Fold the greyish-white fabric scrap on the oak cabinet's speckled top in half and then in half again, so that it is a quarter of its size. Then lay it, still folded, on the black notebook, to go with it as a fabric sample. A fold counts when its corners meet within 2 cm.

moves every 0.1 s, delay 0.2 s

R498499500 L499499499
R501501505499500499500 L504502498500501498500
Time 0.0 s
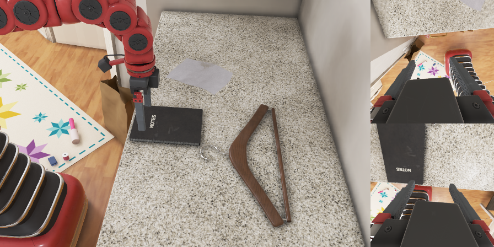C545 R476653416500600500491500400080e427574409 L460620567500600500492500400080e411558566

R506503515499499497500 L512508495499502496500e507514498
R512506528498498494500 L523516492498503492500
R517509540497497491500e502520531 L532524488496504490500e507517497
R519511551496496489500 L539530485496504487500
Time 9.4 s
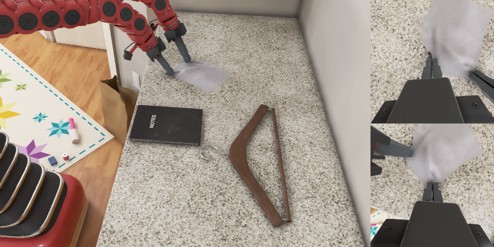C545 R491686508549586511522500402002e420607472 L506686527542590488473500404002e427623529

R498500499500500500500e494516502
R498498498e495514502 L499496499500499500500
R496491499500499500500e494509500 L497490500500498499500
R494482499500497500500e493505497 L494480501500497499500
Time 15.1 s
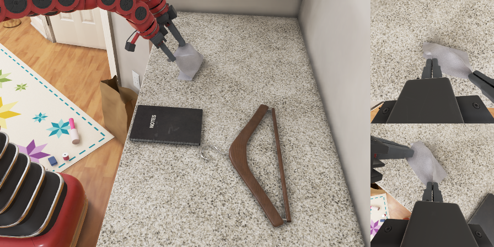C545 R492668503545586525549500413002e423589459 L501667527552586502503500400002e416620530

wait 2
L498499501
R498498501
hold
L499498500
hold
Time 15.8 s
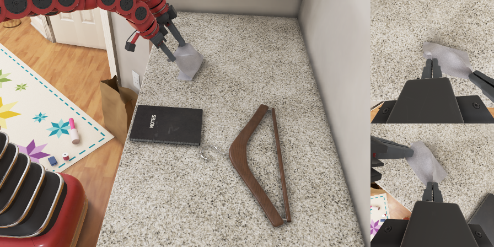C545 R492667504545586525549500413002e423589459 L500668527552586501503500400002e416620530

hold
hold
R506505501501501499500 L507504500500501499500
R513512502501502498500 L515511501500503498500
R520521505502504497500 L524521502500504498500
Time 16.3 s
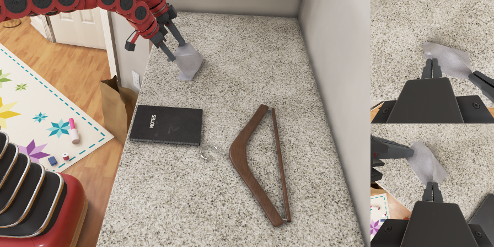C545 R492667504545586525549500413002e423589459 L500667527552586501503500400002e416620530

R523529505502505496500 L527527502500505497500
R520533504502505495500 L525532503501505497500
R515533503502505495500 L518531503501505497500
R507528501501505495500 L509528503501504497500
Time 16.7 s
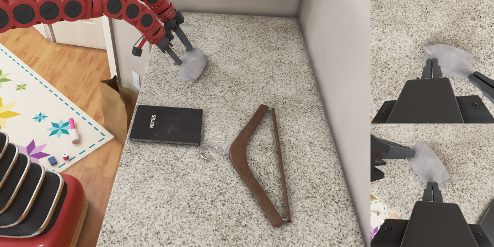C545 R498674506548584526546501411002e426597462 L508674528553585498499499400002e421620526

R501522501501504496500 L503521502501503497500
R498514499 L499513503501502498500
R498507496500501498510 L499505503501501499510
R499502495 L499501504
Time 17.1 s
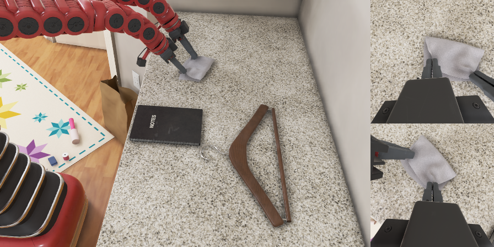C545 R502683507552582525542501409002e424609466 L512683529555583496494499400002e424623524

R501499493500500499521 L499499505500500500522
R501498492 L499499507
R501498491 L499498509
R501499490 L499499510
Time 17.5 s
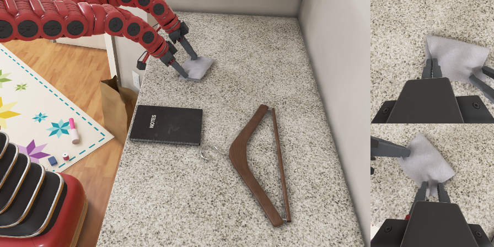C545 R502685506553581524541500409024e424611466 L512685531556583496494500400009e424624525

R502500488 L499500511
R503501487 L499501511
R502499487 L499501511
R501492490 L499498509
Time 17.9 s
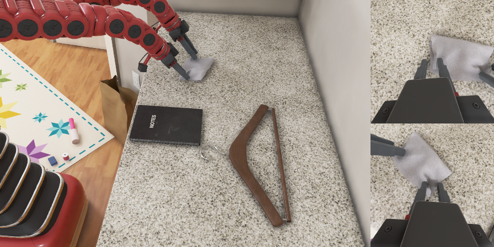C545 R503685503554581524542500409024e425610464 L512685534556583496493500400024e425623527

R498482493 L499494505
R494472490501501500500e508458488 L498489502
R489464486501502500500e506444488 L497486501e502496501
R484462474500504500500e499443483 L496484501500502500500e500493503
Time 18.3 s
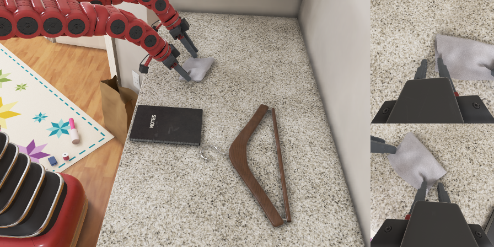C545 R504684500554581524541500409024e426608462 L513685537556583496494500400024e425622528

R481464463499506501500e490452479 L496482501500504500500e501491505
R483474465e489472477 L497484500
R488487476499504502500e490493478 L498489500
Re495510482
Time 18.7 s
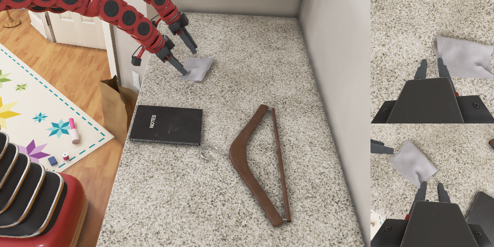C545 R500671492556580522537500407024e426588458 L512680537555583495491500400024e425621530

R498498499e497517485
Re497521485
Re497522486
Re496523487 Le503495497
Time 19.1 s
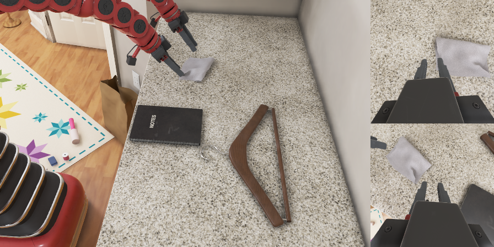C545 R498670488555581520535500406024e424587453 L512678537555583494490500401024e425620531

Re496524490
Re494525491
R500498499e494526494 Le503498498
Re494528497
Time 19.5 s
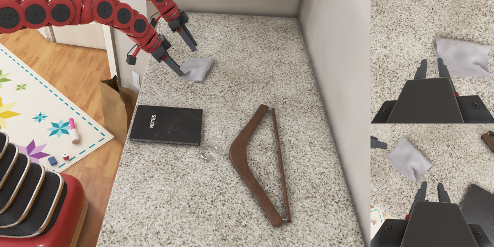C545 R498670488555581520535500406024e422593449 L512678537555583494490500401024e425619530

R499498499e492530501
R499498499501500499500e490528503
Re491526507
Re491524509
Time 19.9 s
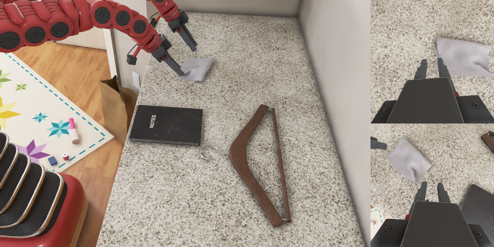C545 R498669488555581520535500406024e420601448 L512678538555583494490500400024e425620530

Re492523512
Re492521513
R499500498e494519513
R499499499e494517513 L499498499501500500509
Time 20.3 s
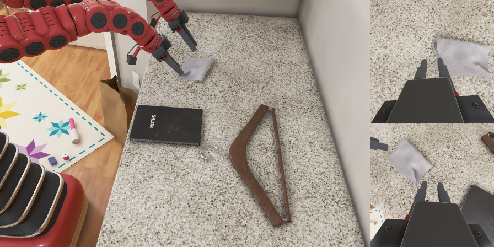C545 R498669488555581521535501406024e416609450 L512678537555583494490500401024e425619530

R493495486499502500500e488517512 L498493499501502500500
R487486468499505499500 L496487498500504500500
R482482452499507499500 L495481498500506501500
R479482442500509500500 L494478497500507501500
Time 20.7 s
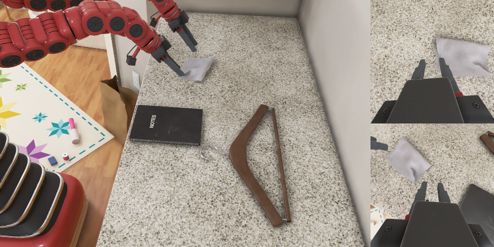C545 R498668486555581521534500406024e413615454 L512677537555583494489500401033e425619530

R479485437500510501500e481510503 L495478496500507501500
R480486437499510501500 L494480494500507501500
R480488437499510501500 L496481491500507501500
R481487437499510500500 L497480488500507501500
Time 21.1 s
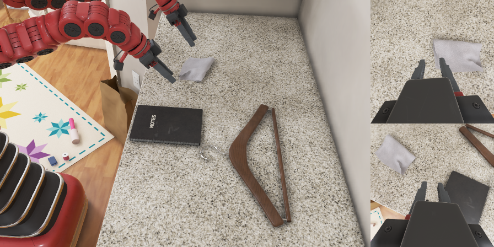C545 R492663471557580517527501404024e404619457 L510672537554584491483500401033e424617533

R482489439499509500500 L497483486500507501500
R484490443499509500500 L498486485500507501500
R486493452499507501500 L500490486500506500500
R489493458499506500500 L501493487500505500500
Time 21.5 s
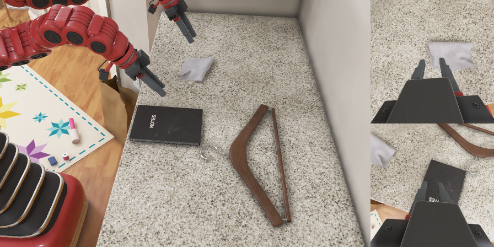C545 R485660449558581510516501401024e400621455 L509666533552584486474500403033e425614533

R492494469499505500500e502496491 L500496491
L500497494
hold
hold
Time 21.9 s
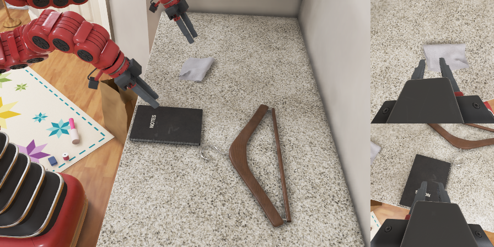C545 R482658436559581506510500400024e399621452 L510664529551585484469500405033e426613532

hold
hold
hold
R499499499
hold
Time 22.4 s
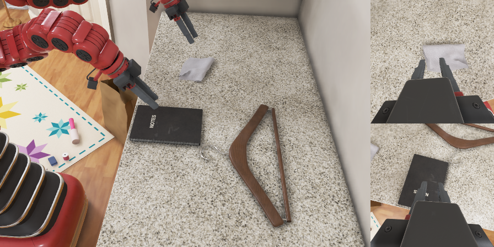C545 R482658435559581505509500400024e399620452 L510664529551585484469500405033e426613532

R500499499 L499499499
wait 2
L499498499
hold
R498499499
R498499492500501500500 L502505501499500500500
R499499481500503500500 L507514504498500500500
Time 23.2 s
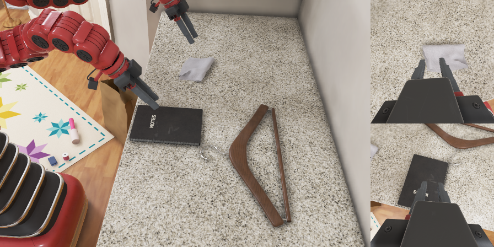C545 R482658435559581505509500400024e399620451 L510664529551585484469500405033e426613532

R499499466500506500500 L511526507497500499500
R499499453500509500500 L515536508496501498500
R497499443500511500500 L512543508496500499500
R494499436500512500500 L510541505
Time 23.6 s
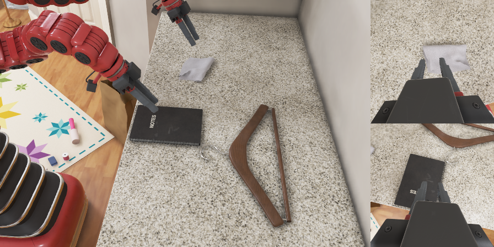C545 R482658431559581504506500400024e400621449 L512668530551584482469498405033e428613532

R492498434500513500500 L505535503499500499500
R489498433500513500500 L502526502
R488498437500512500500 L498518500
R487499442500511500500 L497508498
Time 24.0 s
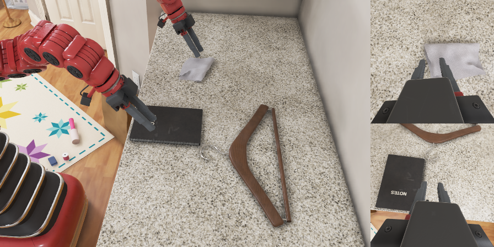C545 R481658412559581496493500400024e402622439 L517681532551583478469494405033e434612533

R487499450500510500500e502500474 L496503496
R488499457500509500500 L497500495500500500494
R490499469 L496500495500500500500
R494499482500504500500 L496499495500500500488
